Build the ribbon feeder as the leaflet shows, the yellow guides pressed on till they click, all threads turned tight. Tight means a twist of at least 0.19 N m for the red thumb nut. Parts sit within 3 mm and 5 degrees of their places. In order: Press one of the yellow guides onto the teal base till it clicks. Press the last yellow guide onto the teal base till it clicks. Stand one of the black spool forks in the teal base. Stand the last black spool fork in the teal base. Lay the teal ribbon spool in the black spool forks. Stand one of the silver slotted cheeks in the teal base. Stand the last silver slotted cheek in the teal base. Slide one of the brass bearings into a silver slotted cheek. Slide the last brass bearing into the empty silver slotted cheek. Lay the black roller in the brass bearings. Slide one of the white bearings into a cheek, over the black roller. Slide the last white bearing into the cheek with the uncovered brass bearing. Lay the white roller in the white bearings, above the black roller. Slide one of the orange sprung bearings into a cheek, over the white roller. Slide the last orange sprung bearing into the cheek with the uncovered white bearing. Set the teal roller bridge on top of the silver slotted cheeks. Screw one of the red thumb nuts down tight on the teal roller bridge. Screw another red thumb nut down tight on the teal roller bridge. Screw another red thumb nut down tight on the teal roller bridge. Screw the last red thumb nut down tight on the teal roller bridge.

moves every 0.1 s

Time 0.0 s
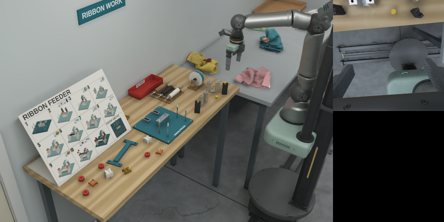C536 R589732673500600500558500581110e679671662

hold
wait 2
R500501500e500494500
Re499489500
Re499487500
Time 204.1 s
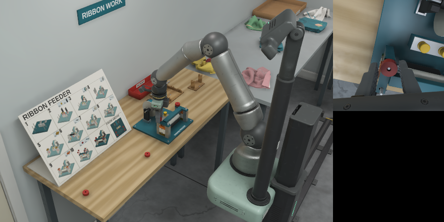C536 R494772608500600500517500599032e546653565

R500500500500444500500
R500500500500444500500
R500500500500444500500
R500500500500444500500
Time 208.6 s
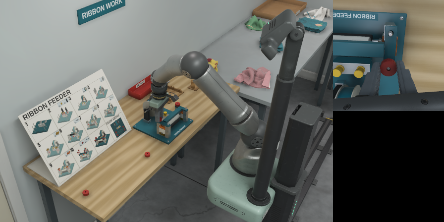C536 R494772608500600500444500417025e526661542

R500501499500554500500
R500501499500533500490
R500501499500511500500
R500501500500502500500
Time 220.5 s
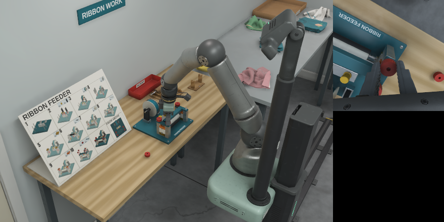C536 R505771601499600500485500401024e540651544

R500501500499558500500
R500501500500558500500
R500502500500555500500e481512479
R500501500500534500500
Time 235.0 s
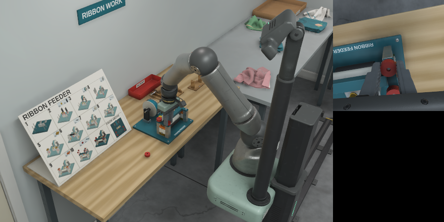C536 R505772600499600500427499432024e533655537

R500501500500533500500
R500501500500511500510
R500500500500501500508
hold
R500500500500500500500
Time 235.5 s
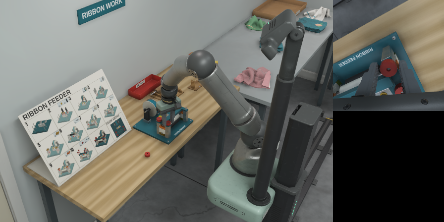C536 R505772600499600500415499447032e531656535

R500500500500496500500
R500500500500476500500
R500500500500454500500
R500500501501445500500
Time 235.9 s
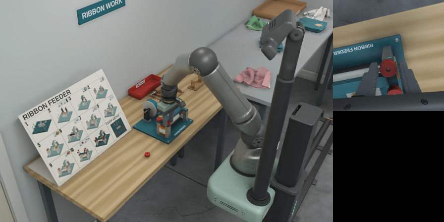C536 R505772600499600500440499420032e534654538

R500500500501444500500
R500500500501444500500
R500500501501443500500
R500500500500443500500
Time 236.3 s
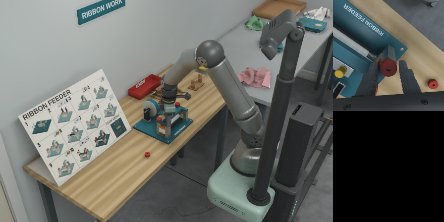C536 R505772601499600501512501401032e540651545

R500500500500444499500
R500500500501444500500
R500500499500444500500
R501500500500444500500
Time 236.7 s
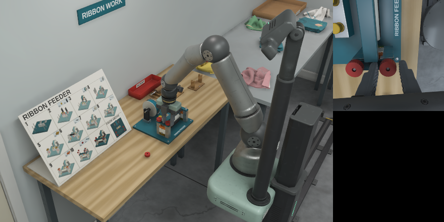C536 R505772600499600500589501455032e545649550

R500500500501444500500
R500500500501444500500
R500500500501444499500
R500500500501443499500
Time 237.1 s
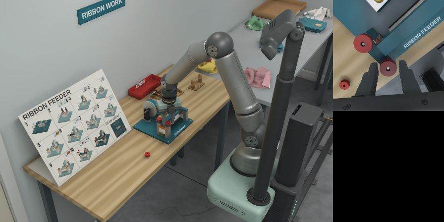C536 R505772601499600501596501530032e549648555

R500500500500443500500
R500500500500444500500
R500500500501444500500
R500500500501444500500
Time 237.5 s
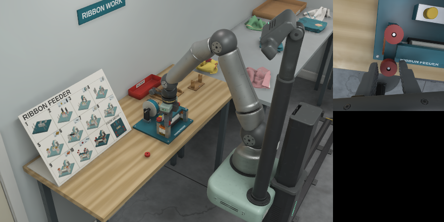C536 R505772600499600501528500596032e554648560

R500500500500444499500
R500500500500443499500
R500500500501444500500
R500500500501444500500
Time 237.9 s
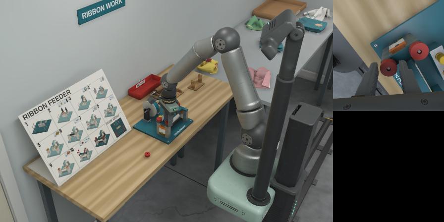C536 R505772601499600501445499583032e557648565

R500500500500443500500
R500500500500443500500e507501509
R501500500501444500500
R500500499501444500500
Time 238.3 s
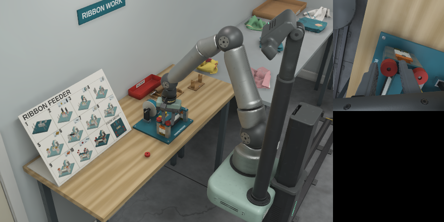C536 R505772600499600500401499511032e561649569

R500500501501444500500
R500500501501444500500
R500500500500447500497
R500500500500468500500
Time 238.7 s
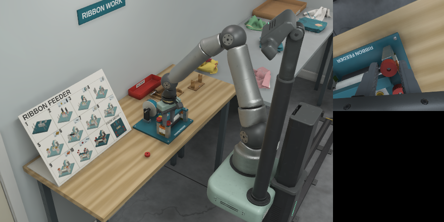C536 R505772601499600500427499432029e565650575

R500500500500490500488
hold
hold
hold
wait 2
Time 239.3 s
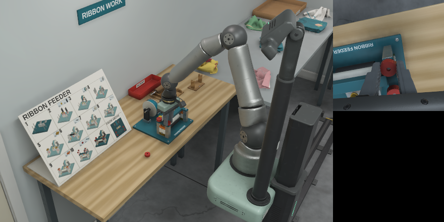C536 R505772601499600500433499426024e566650576

R500500500500524500500
R500501500499548500500
R500500500499556500500
R500500500499557500500
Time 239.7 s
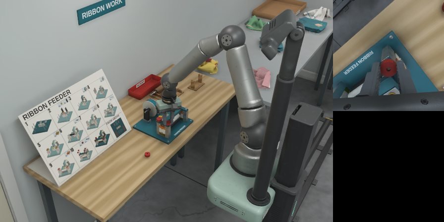C536 R505772601499600500407499464024e563649572

R500500500500557500500
R501500500500557500500
R501500500499556500500
R501500500499556500500
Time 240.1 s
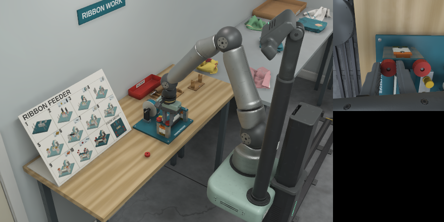C536 R505772601499600501419499558023e558648567

R501500500499556500500
R501500500499557500500
R501500500499557500500
R501500500499557500500
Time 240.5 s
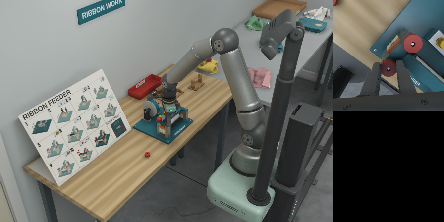C536 R505772601499600501493499600023e555648562

R501500500499557500500
R501500500499556500500
R501500500499556500500
R501500499499557501500
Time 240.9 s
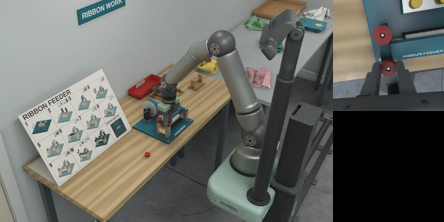C536 R505772601499600501572500569023e551648557

R501500499498557501500
R501500499498556501500
R501500499499556500500e488502487
R501500499499557500500
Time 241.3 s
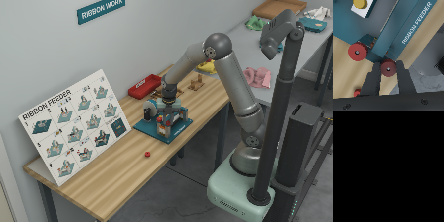C536 R505772601499600501599501489023e546649552

R501500499499557500500
R500500499499556501500
R500500499499556501500
R500500499499556501500
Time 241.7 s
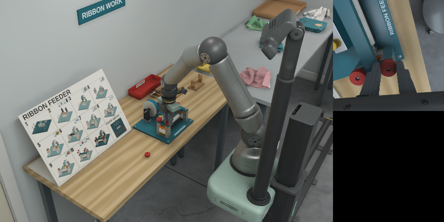C536 R505772601499600501556501417023e542650547

R500500500499557501500
R500500500499557500500
R500500500499557500500
R500501500499557500500
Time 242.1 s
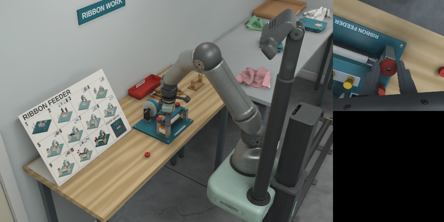C536 R505772601499600500473500404025e536653541

R501501500500558500500
R500501500500554500500
R500501500500533500500
hold
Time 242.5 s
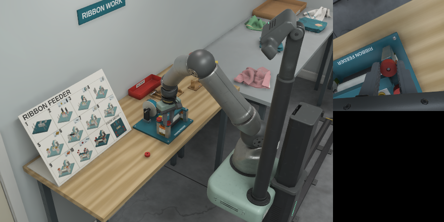C536 R505772601499600501416499445025e531656535

R500500500500502500500
hold
hold
R500500500500501500510
R500500500500501500508
